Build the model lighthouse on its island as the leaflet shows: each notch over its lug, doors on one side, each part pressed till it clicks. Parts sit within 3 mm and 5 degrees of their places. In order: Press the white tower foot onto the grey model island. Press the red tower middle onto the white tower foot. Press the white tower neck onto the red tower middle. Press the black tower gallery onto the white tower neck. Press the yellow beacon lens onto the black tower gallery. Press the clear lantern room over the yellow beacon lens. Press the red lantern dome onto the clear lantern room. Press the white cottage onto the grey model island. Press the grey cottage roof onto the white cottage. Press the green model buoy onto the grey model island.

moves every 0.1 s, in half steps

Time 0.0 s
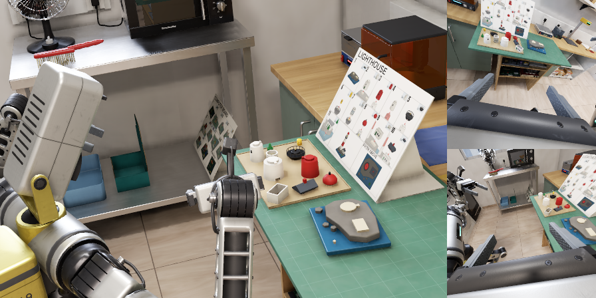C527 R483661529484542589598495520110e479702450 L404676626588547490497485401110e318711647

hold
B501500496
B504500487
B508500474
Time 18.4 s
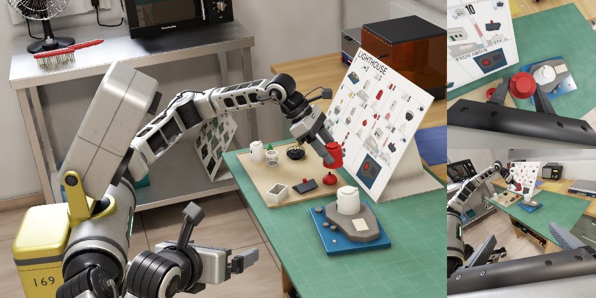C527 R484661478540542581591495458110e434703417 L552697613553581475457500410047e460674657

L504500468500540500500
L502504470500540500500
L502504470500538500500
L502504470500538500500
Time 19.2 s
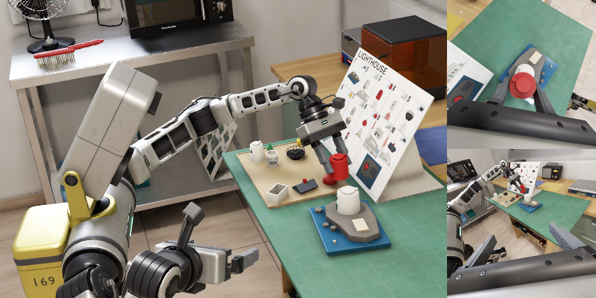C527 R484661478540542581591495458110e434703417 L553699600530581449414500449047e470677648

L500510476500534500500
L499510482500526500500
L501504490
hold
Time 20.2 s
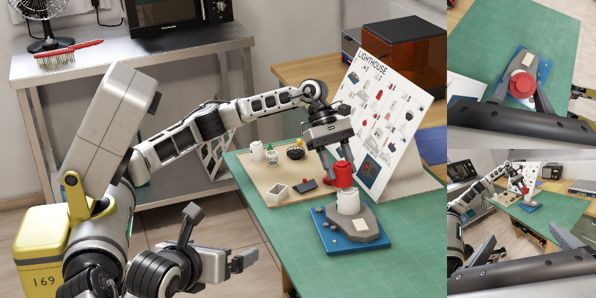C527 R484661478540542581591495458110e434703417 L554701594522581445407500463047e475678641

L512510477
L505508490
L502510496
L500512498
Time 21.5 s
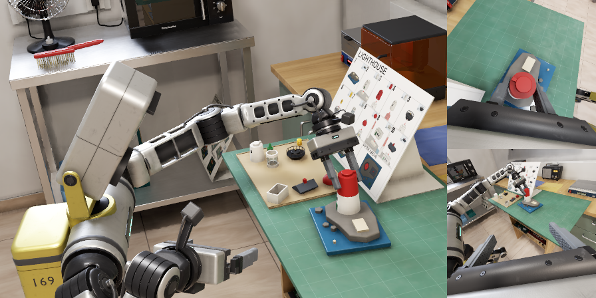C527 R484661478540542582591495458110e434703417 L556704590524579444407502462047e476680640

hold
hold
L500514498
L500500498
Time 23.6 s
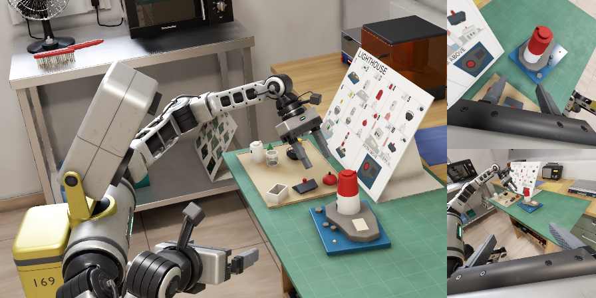C527 R484661478540542582591495458110e434703417 L541702620540581457426501433062e453680662

L450506574500464500500
L450506574500464500500
L450508576500464502500
L450508576500462502500
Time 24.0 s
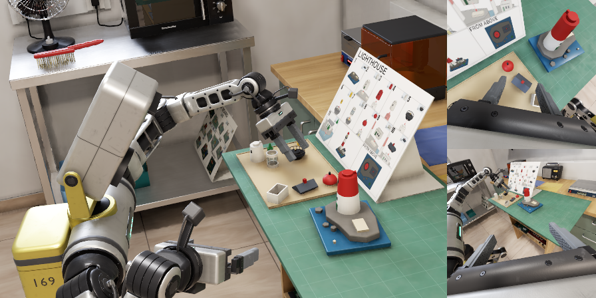C527 R484661478540542582591495458110e434702417 L530704636550581469447500415062e437683670

L450508576500462502500
L448508576500464502500
L448508576502464502500
L448508576502464500500
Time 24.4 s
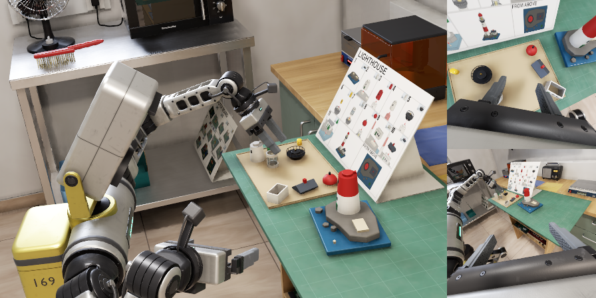C527 R484661478540542582591495458110e434702417 L519705653556582484472500404062e422686674

L448508576500464500500
L448508576500462502500
L448510576500462502500
L451516570500466502500
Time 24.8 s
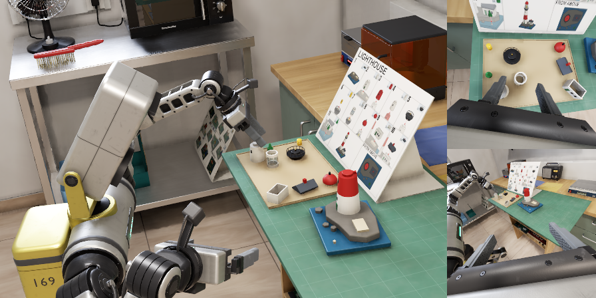C527 R484661478540542582591495458110e434702417 L508707669558582500500500400062e409689674

L457522561500472500500
L471520542500480500500
L487512519
hold
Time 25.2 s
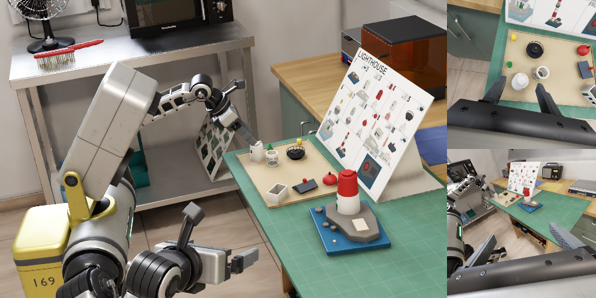C527 R484661478540542582591495458110e434702417 L501711678557582509515500401062e402691673

hold
hold
L512528501500500500494
L522556502
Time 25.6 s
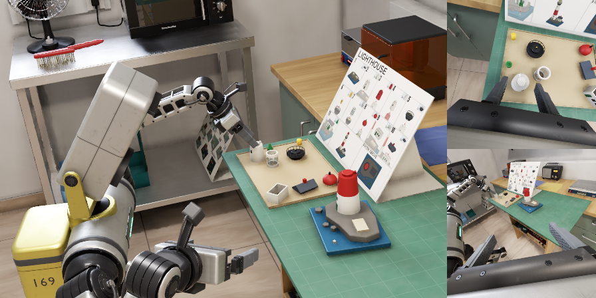C527 R484661478540542582591495458110e434702417 L503715678557582508515500401056e402690673

L520562502
Re498500500 L510550501e500508500
L502528500
hold
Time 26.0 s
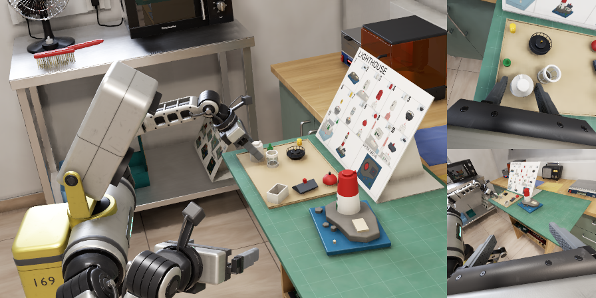C527 R484661478540542582591495458110e434702417 L505724679557582509515500401056e403691673

hold
L500500500
L500500500500500500460
L500500500500500500460
L500500500500500500460
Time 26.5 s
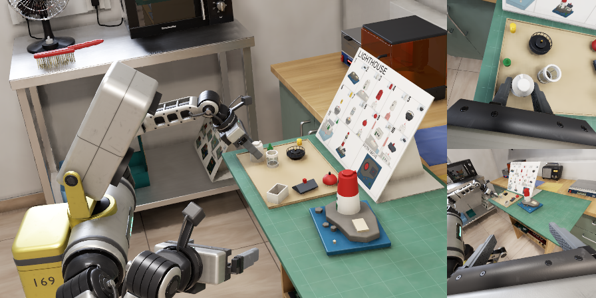C527 R484661478540542582591495458110e434702417 L505724679557582509515500401040e403691673

L500500500500500500490
L500494500500500500490
L502468498500500500490
L505438492500502500500
L516422469500508500500
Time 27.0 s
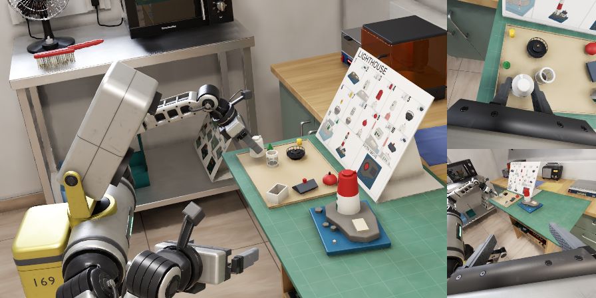C527 R484661478540542582591495458110e434702417 L505717678557582508515500401040e404691674

L532422442500512500500
L544438419500516500500
L549456407500518500500
L552468402500520500500
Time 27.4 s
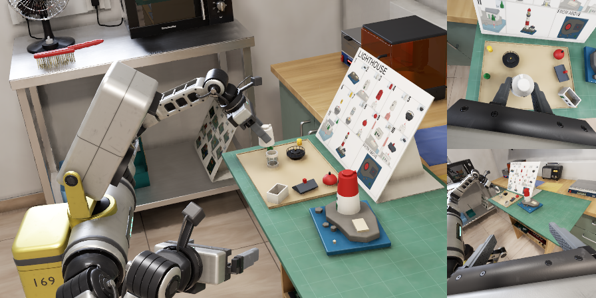C527 R484661478540542581591495458110e434702417 L514703662557582502503500400040e417687674

L554472400500518500500
L554474400500518500500
L552474402500518500500e574472482
L552474402500520500500e574468476
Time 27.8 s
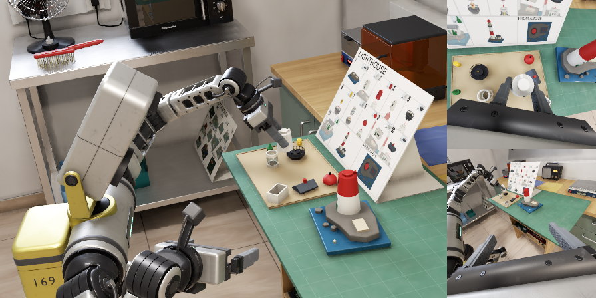C527 R484661478540542581591495458110e434702417 L525698641557582494490500401040e434682671

L554472402500520498500
L554474400500518500500
L552474400498518500500
L552476402498518498500
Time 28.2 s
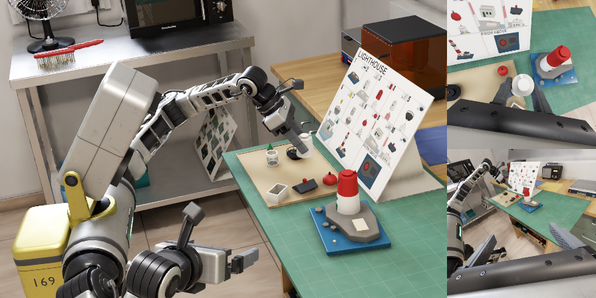C527 R484661478540542581591495458110e434702417 L536692619555582486476500403040e451676663

L549478405500518498500
L540484423500514500500
L528492442500510500500
L516498469500506498500
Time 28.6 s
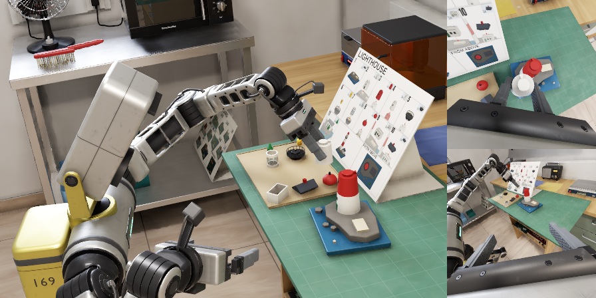C527 R484661478540542581591495458110e434702417 L545689602553582480465500406040e463672653

L509500487
hold
hold
hold
hold
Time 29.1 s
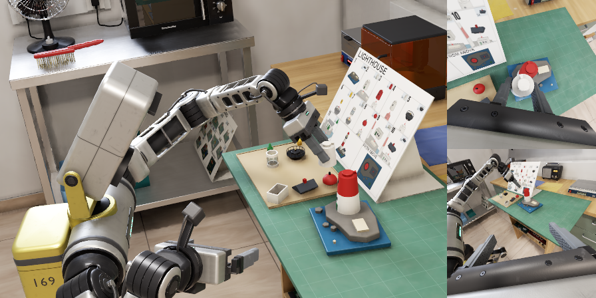C527 R484661478540542582591495458110e434702417 L546689600554582480464500407040e464672652

L522500480
L543502461e533486460
L549506458
L539504467
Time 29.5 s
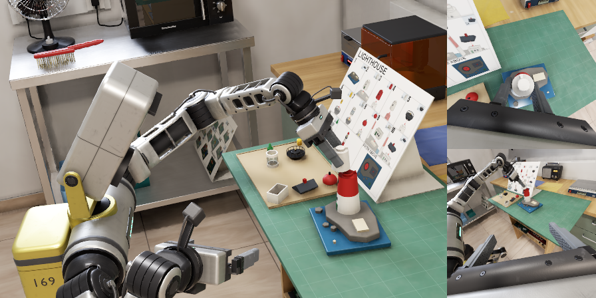C527 R484661478540542582591495458110e434702417 L554689593553582480464500407040e470670645

L524508480
L513508489
L504510496
L500510498
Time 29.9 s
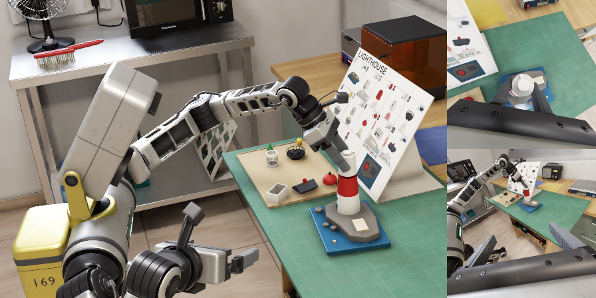C527 R484661478540542581591495458110e434702417 L557691591554582480464500407040e473671642

L500512500
L500512500
hold
hold
L500510500
